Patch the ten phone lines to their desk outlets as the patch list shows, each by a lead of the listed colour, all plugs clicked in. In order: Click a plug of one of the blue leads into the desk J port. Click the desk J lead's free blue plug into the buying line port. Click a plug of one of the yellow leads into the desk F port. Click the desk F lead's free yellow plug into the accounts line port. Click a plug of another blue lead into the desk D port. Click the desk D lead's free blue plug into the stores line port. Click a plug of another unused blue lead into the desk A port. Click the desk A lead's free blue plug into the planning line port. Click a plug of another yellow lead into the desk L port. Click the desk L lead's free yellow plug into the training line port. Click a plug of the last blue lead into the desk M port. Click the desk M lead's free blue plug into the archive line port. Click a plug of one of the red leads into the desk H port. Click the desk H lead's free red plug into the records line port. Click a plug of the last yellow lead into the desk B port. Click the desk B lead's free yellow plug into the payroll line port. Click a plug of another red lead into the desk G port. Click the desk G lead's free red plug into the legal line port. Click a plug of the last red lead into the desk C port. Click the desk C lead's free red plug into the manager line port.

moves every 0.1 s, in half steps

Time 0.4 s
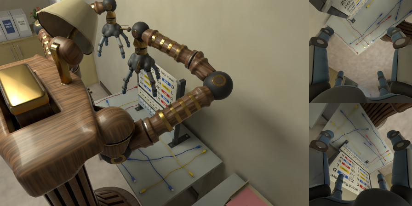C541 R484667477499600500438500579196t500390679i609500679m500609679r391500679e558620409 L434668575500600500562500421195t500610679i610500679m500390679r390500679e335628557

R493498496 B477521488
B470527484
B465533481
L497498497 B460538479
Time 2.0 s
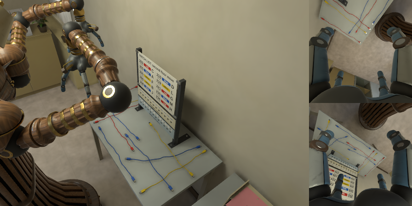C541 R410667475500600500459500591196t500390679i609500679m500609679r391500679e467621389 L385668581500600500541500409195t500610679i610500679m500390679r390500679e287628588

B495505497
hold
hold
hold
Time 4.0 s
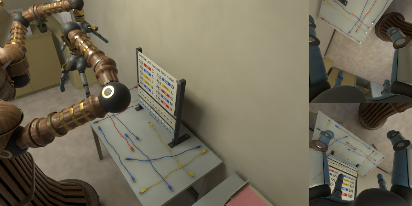C541 R409667475500600500460500592196t500392679i608500679m500608679r392500679e465620390 L385668581500600500540500409195t500608679i646500658m500392679r354500658e285628589

Rt500512500i488500500m500488500r512500500 L499494496t500488500m500512500
R499496496t500510500i489500500m500489500r511500500 Lt500490500m500511500
Rt500507500i489500500m500489500r511500500 Lt500493500m500511500
Rt500505500i489500500m500489500r511500500 Lt500495500m500511500
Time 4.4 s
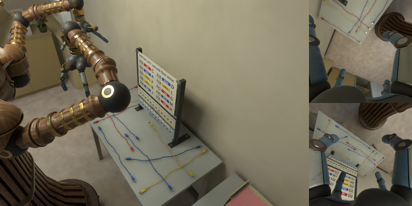C541 R409667475500600500460500592168t500405679i592500679m500593679r408500679e465620390 L385668581500600500540500409168t500595679i646500658m500407679r354500658e285628589

Rt500505500i489500500m500489500r511500500 Lt500495500m500511500
Rt500506500i489500500m500489500r511500500 Lt500494500m500511500
Rt500508500i489500500m500489500r511500500 Lt500493500m500511500
R497498494t500508500i489500500m500489500r511500500 Lt500492500m500511500
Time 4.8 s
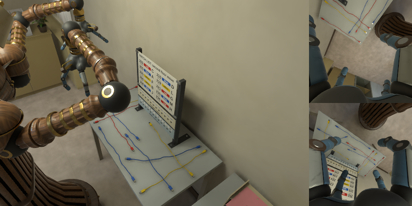C541 R409667475500600500460500592145t500414679i578500679m500579679r422500679e465620390 L385668581500600500540500409146t500587679i646500658m500421679r354500658e285628589

R496498493t500509500i489500500m500489500r511500500 L497496494t500492500m500512500
Rt500509500i489500500m500489500r511500500 L496496493t500492500m500512500
Rt500509500i488500500m500488500r512500500 Lt500492500m500512500
Rt500509500i488500500m500488500r512500500 Lt500492500m500512500
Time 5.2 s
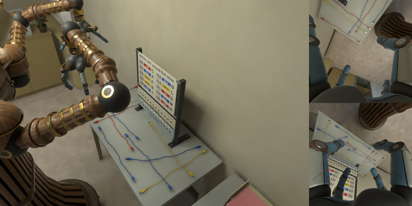C541 R409667474500600500460500592123t500424679i566500679m500567679r434500679e465620389 L384668581500600500540500409124t500577679i646500658m500434679r354500658e285627589

Rt500509500i488500500m500488500r512500500 Lt500492500m500512500
Rt500511500i487500500m500487500r513500500 Lt500491500m500512500
R499502496t500512500i487500500m500487500r513500500 L499500496t500489500m500513500
R499512496t500512500i487500500m500487500r513500500e500514503 L499510496t500488499m500513495e506514503
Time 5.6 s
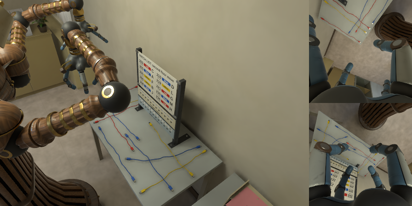C541 R409667474500600500460500592090t500440679i549500679m500549679r451500679e465620389 L385668581500600500540500409093t500563679i646500658m500451679r354500658e285628589

R499526496t500513500i487500500m500487500r513500500e500530503 L499526496t500488500m500513490e506530503
R499540496t500513499i488500499m500487499r512500499e501544501 L500540497t500488500m500511487e506542503
R500550497t500513499i493500499m500493499r507500499e503550503 L500550497t500488500m500512489e504548504
R500546497t500513500i496500500m500495500r504500500e503546503 L499544496t500487493m500511493e503546503
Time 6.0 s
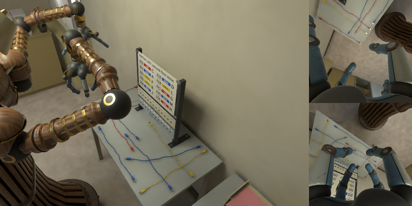C541 R409677474500600500460500592060t500457679i537500679m500536679r463500679e465628389 L385678581500600500540500409061t500547679i646500658m500467664r354500658e285636589

R499540496t500508500i499500500m500499500r501500500e500542503 L497538497t500488488m500511497e504542501
R497536494t500501499i493500498m500493498r507500498e500542503 L497536497t500490487m500506499e504542501
R499538496t500505497i487500495m500488495r513500495e500544503 L499536496t500488491m500505500e504542501
R499538499t500503500i500500501m500501500r500500501e500544503 L499536496t500490495m500505500e506542503
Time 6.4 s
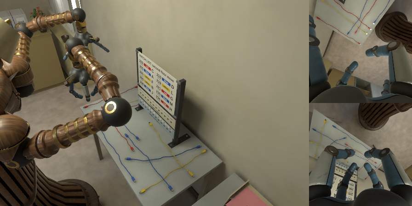C541 R409686474500600500460500592045t500464677i528500676m500528676r472500676e465637389 L385687581500600500540500409036t500531664i646500658m500476663r354500658e285645589

R500532497t500502500i499500500m500499500r501500500e499538504 L499530496t500493498e507538501
R499516496t500506498i493500497m500493497r507500497e497526503 L500516497t500496500e506524500
Rt500498501i503500501m500503502r497500501 Lt500496500
Rt500499502i507500503m500507503r493500503 Lt500496500
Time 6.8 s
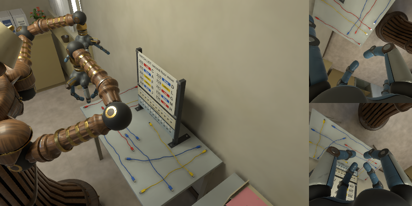C541 R409689474500600500460500592044t500466678i529500677m500529677r471500677e465643389 L385690581500600500540500409026t500525663i646500658m500479663r354500658e285650588

Ri508500503m500508503r492500503 Lt500498499m500502499
Ri504500501r496500501 Lt500496497i496500504m500507496r504500504
Lt500499499i501500500m500501499r499500500
Lt500497499i497500503m500504498r503500503
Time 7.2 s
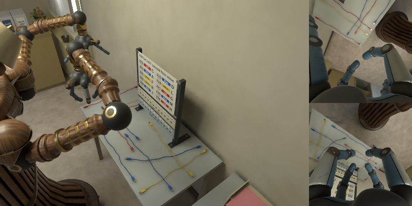C541 R409689474500600500460500592050t500465679i535500679m500534679r465500679e465643389 L385690581500600500540500409019t500521661i645500659m500483661r355500659e285650588

R500504497501502501500 Lt500500502i501500499m500496502r499500499
R501510499501506504500 Lt500500501m500500501
R503514500501510507500e506510492 Lt500500501m500497502
R503520503503514508500e507510484 L499498496i503500497m500498501r497500497
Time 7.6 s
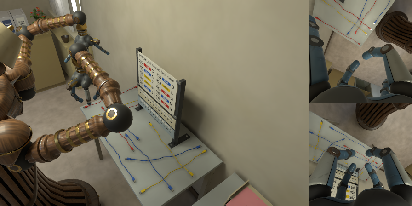C541 R409691475497600501464498593050t500465679i535500679m500534679r465500679e466644388 L385690581500600500540500409020t500521662i644500660m500482662r356500660e285650589

R503526503506518511500e510518479 Lm500498501
R506530503506522514500e513524473
R508534506506526517500e513526470
R510538507506530520500e514532466
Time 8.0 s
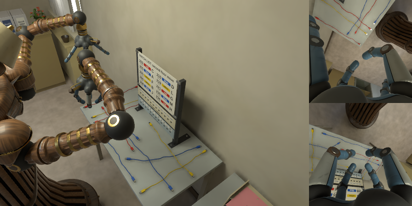C541 R411699477485599506483491598050t500465679i535500679m500534679r465500679e468648382 L385690581500600500540500409021t500521662i644500660m500480663r356500660e285650588

R510542507506534523500e517538458
R511544508507536527500e516540453
R513546510508540528500e513542451
R514548508507544530500e511544443
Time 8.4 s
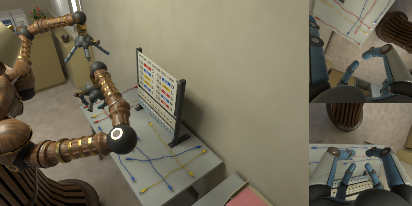C541 R413709480469594517515487598050t500465679i535500679m500535679r465500679e470655372 L385690581500600500540500409021t500521662i644500660m500480663r356500660e285650589

R517546508507548533500e510550439
R520544511507550535500e508554435
R523544511507552538500e504556431
R527542510508556540500e499556425
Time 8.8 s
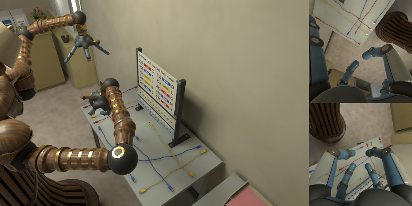C541 R417719484455582536554492584050t500465679i535500679m500535679r465500679e472666358 L385690581500600500540500409021t500521662i644500660m500480663r356500660e285650589

R531538508507558541500e496562425
R535534507507558544500e492562424
R540532506508558548500e486564421
R545528503510560549500
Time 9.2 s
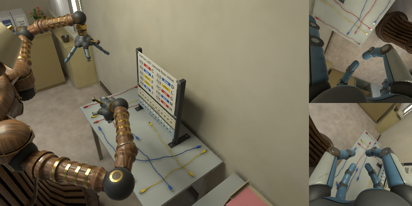C541 R426726487452563561584514552050t500465679i535500679m500535679r465500679e469678342 L385690581500600500540500409021t500521662i644500660m500480663r356500660e285650588

R549524499508560551500
R554522494510560552500e469564424
R558520490511560554500
R561518484513558555500
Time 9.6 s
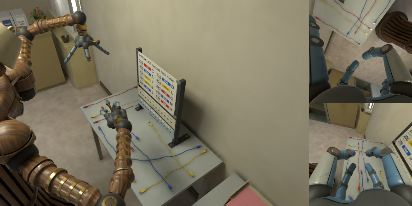C541 R438730487465539585587547514050t500465679i535500679m500535679r465500679e463692325 L385690581500600500540500409021t500521662i644500660m500480663r356500660e285650588

R564516479516556555500
R568516472517554554500
R568516463517552554500e448566439
R566514459518552552500e446560443
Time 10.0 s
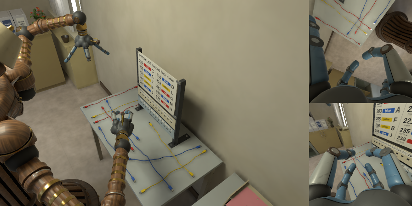C541 R455733480491518598561579491050t500465679i535500679m500535679r465500679e452706310 L385690581500600500540500409021t500521662i644500660m500480663r356500660e285650588

R565514455520550551500e446558449
R561514451524546550500e446556455
R566520442524548550500
R557518441525542545500e443554463
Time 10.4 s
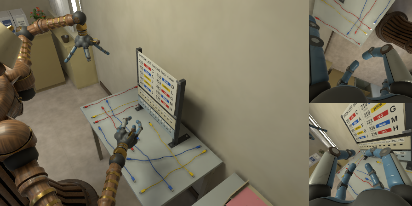C541 R469736469521502598524597493050t500465679i535500679m500535679r465500679e439718299 L385690581500600500540500409021t500521662i644500660m500480663r356500660e285650589

R550518442524540541500e449546469
R545518441524538538500e452540475
R540518441524534535500e455536477
R531516443523530531500e458534483
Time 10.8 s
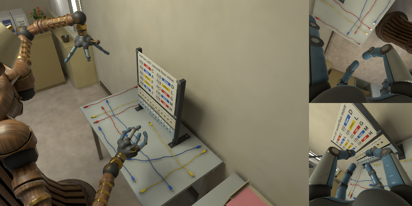C541 R480741456547494588495599509050t500465679i535500679m500535679r465500679e427727293 L385690581500600500540500409021t500521662i644500660m500480663r356500660e285650589

R527516448521528527500e462532487
R523516449520526523500e466528489
R518514453518522521500e469524492
R514512460516520518500e475522494
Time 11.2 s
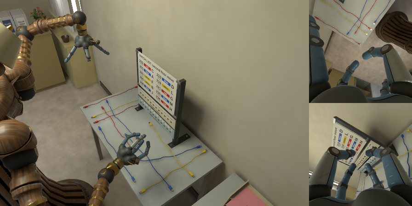C541 R485744444564492577481595526050t500465679i535500679m500535679r465500679e418734290 L385690581500600500540500409021t500521662i644500660m500480663r356500660e285650589

R511512466514516514500e480518497
R507510473511512511500
R504506479508510508500
R503502486504506504500e496506501
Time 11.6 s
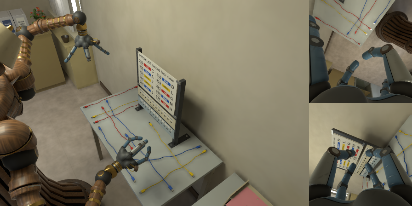C541 R487746439571491570476590535050t500465679i535500679m500535679r465500679e413738289 L385690581500600500540500409021t500521662i644500660m500480663r356500660e285650589

R501500493501504501500e504498501
hold
hold
hold
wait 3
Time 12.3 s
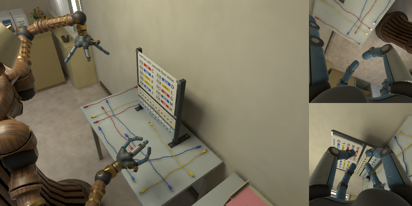C541 R487746439572491569476590536050t500465679i535500679m500535679r465500679e413737289 L385690581500600500540500409021t500521662i644500660m500480663r356500660e285650589

hold
R497498500
hold
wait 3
L501504493497500500500
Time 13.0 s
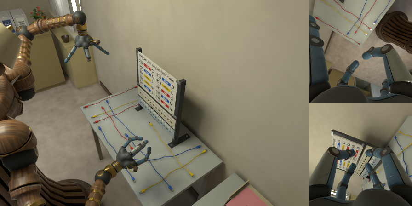C541 R487746439572491569476590536050t500465679i535500679m500535679r465500679e414737289 L385690580500600500540500409021t500521662i644500660m500480663r356500660e285650589

L507512484492500497500e504508504
L516522476486500494500e503506503
L521528467479500493500e504508504
L528534458473498493500e507512507
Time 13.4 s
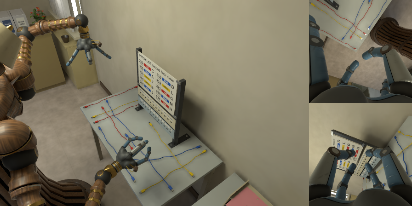C541 R487746439572491569476590536050t500465679i535500679m500535679r465500679e414737289 L388695575503599489540489409021t500521662i644500660m500480663r356500660e286651589

L534538449466496492500e508516508
L540538441460494489500e506520508
L545538435456490487500e506522508
L551534432452486486500e504528510
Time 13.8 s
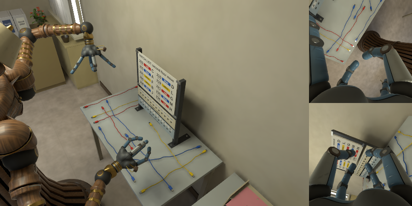C541 R487746439572491569476590536050t500465679i535500679m500535679r465500679e414738289 L397703562510592462543462418021t500521662i644500660m500480663r356500660e287655591

L555528436449480486500e506532511
L559522443446474486500e504532510
L565518452446468489500e504532510
L569518465446464492500e506536511
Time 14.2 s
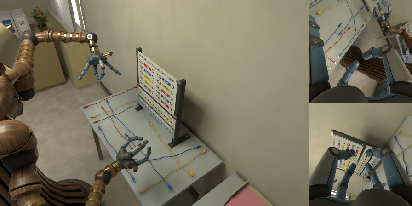C541 R487746439572491569476590536050t500465679i535500679m500535679r465500679e414738289 L413709547528567431553429453021t500521662i644500660m500480663r356500660e289660593

L571518480448460493500e504534510
L571520497449454497500e503534508
L568526514452452500500e501532507
L562534528458450503500e500530506
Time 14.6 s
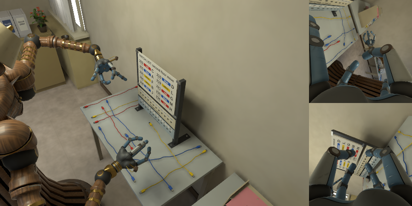C541 R487746439572491569476590536050t500465679i535500679m500535679r465500679e414737289 L430713547552540424561421501021t500521662i644500660m500480663r356500660e290666595

L557544540462450507500e500530506
L548552545465452510500e503530506
L540558548470456513500e503528506
L530560550476458513500e504522504
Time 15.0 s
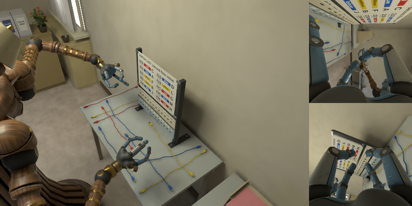C541 R487746439572491569476590536050t500465679i535500679m500535679r465500679e414737289 L440723556571529435562431537021t500521662i644500660m500480663r356500660e291672596

L521558547479462513500e503516503
L511556540483468514500e499516501
L506548531489476511500e499512501
L503534523492482508500e501506501
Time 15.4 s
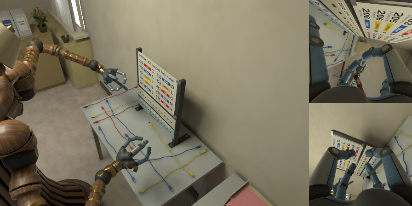C541 R487746439572491569476590536050t500465679i535500679m500535679r465500679e414738289 L444736566581528449557443559021t500521662i644500660m500480663r356500660e291676596

L501520513494488506500e504502501
L500510503
L499502499501498501500
L499498499
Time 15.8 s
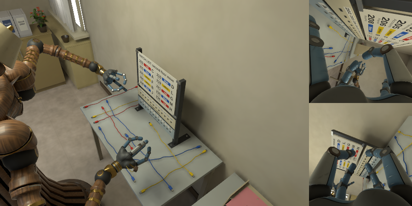C541 R487746439572491569476590536050t500465679i535500679m500535679r465500679e414738289 L445739568583529453555446564021t500521662i644500660m500480663r356500660e291676596

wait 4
L499498499
hold
L499498499
hold
hold
hold
L501496501500498500500
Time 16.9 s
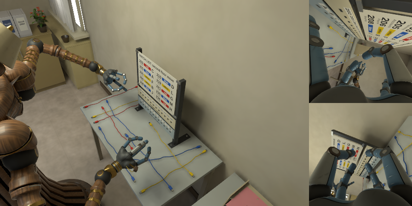C541 R487746439572491569476590536050t500465679i535500679m500535679r465500679e414738289 L445739568583529453555446564021t500521662i644500660m500480663r356500660e291676596

L507494504500494500500
L514492511500488500500e504500501
L520494520500480500500e507500501
L521496524500476500500e507498501
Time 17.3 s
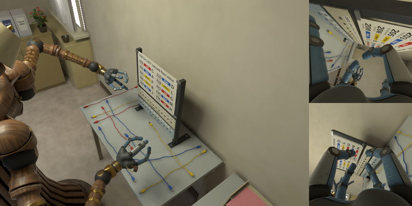C541 R487746439572491569476590536050t500465679i535500679m500535679r465500679e413737289 L449738572588529462548447570021t500521662i644500660m500480663r356500660e291675596

L520500528500472506500e507500501
L516508533501470510500e506496500
L508518531500470514500e507498501
L499526527500470517500e508494500
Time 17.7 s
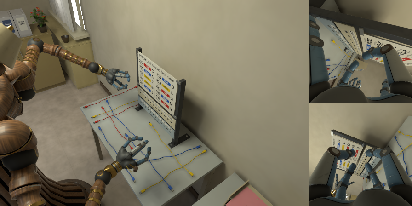C541 R487746439572491569476590536050t500465679i535500679m500535679r465500679e414738289 L452741580591537482536451579021t500521662i644500660m500480663r356500660e292674596

L492532523501472521500e507494501
L482540516500476525500e507496501
L473552510499478533500e513496501
L465556501500480534500e510496501
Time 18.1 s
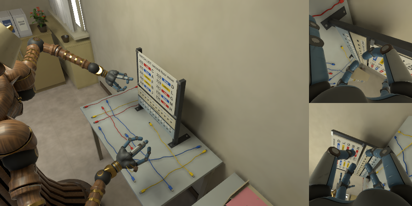C541 R487746439572491569476590536050t500465679i535500679m500535679r465500679e413738289 L448751584584554497531457585021t500521662i644500660m500480663r356500660e293673596

L469538494500488525500e507494501
L475526494499492518500e507492501
L480518494499496513500e511492500
L490506496500498508500e511490500
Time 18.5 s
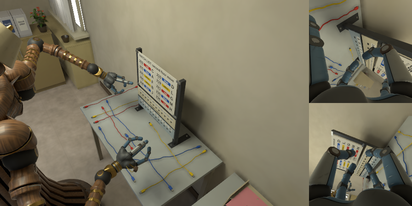C541 R487746439572491569476590536050t500465679i535500679m500535679r465500679e413738289 L443756584578563501531461586021t500521662i644500660m500480663r356500660e293673596

hold
hold
L499498499
hold
L497498500
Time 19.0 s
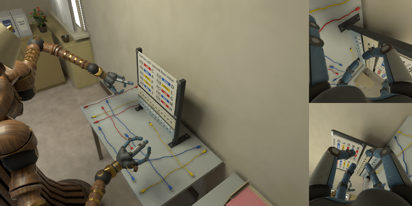C541 R487746439572491569476590536050t500465679i535500679m500535679r465500679e414738289 L443757583577564501532461586021t500521662i644500660m500480663r356500660e293672596

L490494504497494503500
L475486511492484506500
L456478516486474511500e472484492
L438472517479466516500e466472486
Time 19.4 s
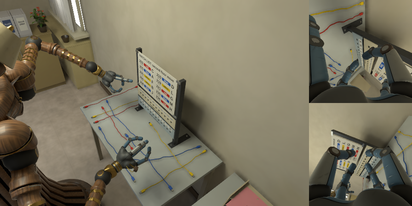C541 R487746439572491569476590536050t500465679i535500679m500535679r465500679e414738289 L438754586573568505523468592021t500521662i644500660m500480663r356500660e289670595

L419470516475458520500e460460480
L405470507472454525500e455458477
L397470496472454528500e458458475
L394472484475458528500e458454472
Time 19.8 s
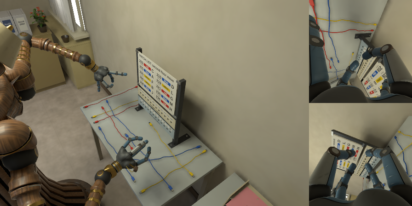C541 R487746439572491569476590536050t500465679i535500679m500535679r465500679e413738289 L418748589557581513494489599021t500521662i644500660m500480663r356500660e278661590

L398474477479462527500e463458472
L409478475482468524500e475462475
L431484476486476520500e482470482
L456490484492486514500e494484492
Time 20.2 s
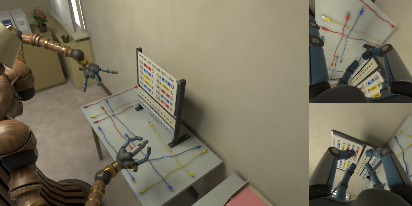C541 R487746439572491569477590536050t500465679i535500679m500535679r465500679e414738289 L398744585539591513470499595021t500521662i644500660m500480663r356500660e270653584

L480496492494494508500e501494499
Le506498503
hold
hold
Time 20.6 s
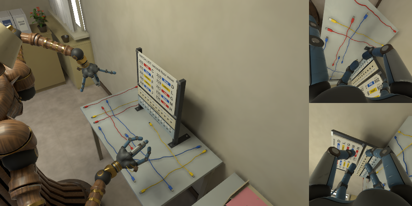C541 R487746439572491569476590536050t500465679i535500679m500535679r465500679e414737290 L395744584535593512467500595021t500521662i644500660m500480663r356500660e269653584

R494502500500500492500 L500498489499494501500e510508507
R490504504497500480500 L504498479497486503500e520516514
R483510511490500465500 L513500465494474506500e541518524
R477516517484500451500 L521500451489462508500
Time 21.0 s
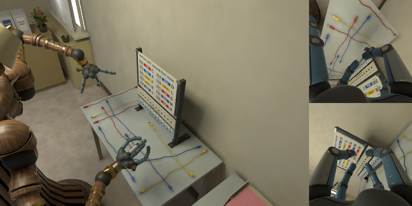C541 R485747440570484570491594532050t500465679i535500679m500535679r465500679e411743291 L396744580532594513457502590021t500521662i644500660m500480663r356500660e273655586

R470520521479502442500e493540524 L527500436486450511500
R465522524475504438500e511522523 L530498428484444513500e600506535
R463520525467504442500 L530498422484442513500e605518534
R463518528463506449500 L530500425483442514500e610498523
